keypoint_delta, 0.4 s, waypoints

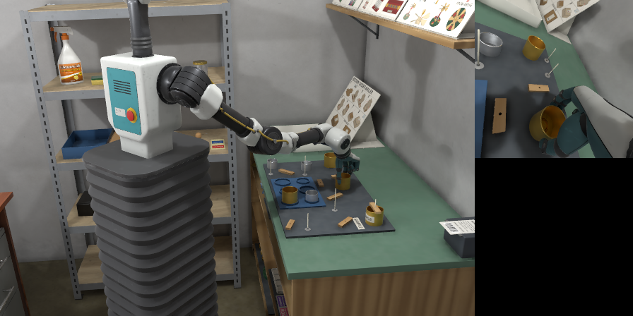R 394 798 1755, 0 100 0, 57 0 82, 58, tips 15 10 124, 24 83 126, 7 83 126, -10 40 66, -21 39 60. Base. Camera 850, -1 37 93, 100 3 0

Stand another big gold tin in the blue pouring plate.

R500500500511500515490500485t500506499i500497499m500496499r500500499l500500499 B500500500
